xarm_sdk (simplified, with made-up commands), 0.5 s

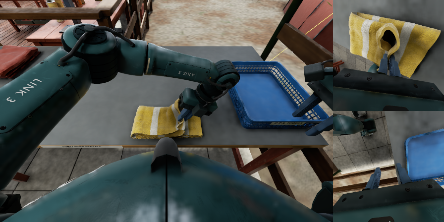R 291 -346 960, -1 0 -100, 100 1 -1, 45. L 391 -58 833, -1 43 -90, 0 -90 -43, 7. Base. Head 0 52. Camera 104 0 1242, 62 0 -79, 0 -100 0
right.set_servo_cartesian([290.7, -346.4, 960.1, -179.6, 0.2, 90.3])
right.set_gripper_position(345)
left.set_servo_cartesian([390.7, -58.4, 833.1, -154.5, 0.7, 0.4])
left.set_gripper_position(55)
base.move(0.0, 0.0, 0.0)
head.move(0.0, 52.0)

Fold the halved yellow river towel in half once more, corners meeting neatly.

right.set_servo_cartesian([290.5, -346.4, 960.0, -179.6, 0.2, 90.3])
left.set_servo_cartesian([390.8, -70.5, 830.6, -154.4, 0.7, 0.4])
left.set_gripper_position(31)
base.move(0.1, 0.2, 0.0)
